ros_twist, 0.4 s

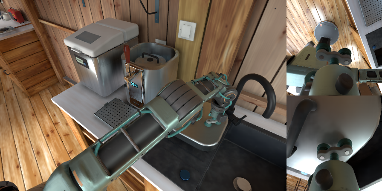R 414 -792 87, 1 -1 -100, 12 -99 1, 0. L 381 -75 523, 0 0 -100, 0 -100 0, 40. Camera -31 -447 696, 74 -5 -67, -10 -99 -4

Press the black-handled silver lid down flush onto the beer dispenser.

right_twist: {linear: {x: 0.000, y: -0.001, z: 0.102}, angular: {x: 0.00, y: 0.00, z: 0.00}}
right_gripper: {position: 0.000}
left_twist: {linear: {x: 0.000, y: 0.002, z: 0.103}, angular: {x: 0.00, y: 0.00, z: 0.00}}
left_gripper: {position: 0.040}
